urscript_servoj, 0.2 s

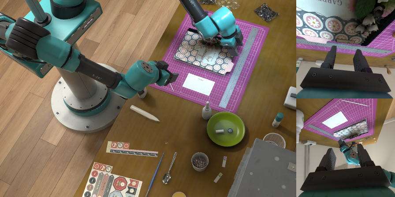R joints -5 50 88 -144 -38 76, 726 15 202, 12 66 -74, -98 17 0, 59. L joints 6 62 69 -46 30 36, 858 351 55, 39 9 -91, -17 99 3, 48. Camera 1174 -530 1349, -35 32 -88, 81 58 -11
servoj([-0.0945, 0.8789, 1.5409, -2.5170, -0.6590, 1.3298]) # right
rq_move(94) # right
servoj([0.1016, 1.0809, 1.1984, -0.8018, 0.5219, 0.6285]) # left
rq_move(126) # left

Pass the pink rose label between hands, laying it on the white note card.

servoj([0.1173, 1.0494, 1.3063, -0.9479, 0.4033, 0.7769]) # left
rq_move(134) # left
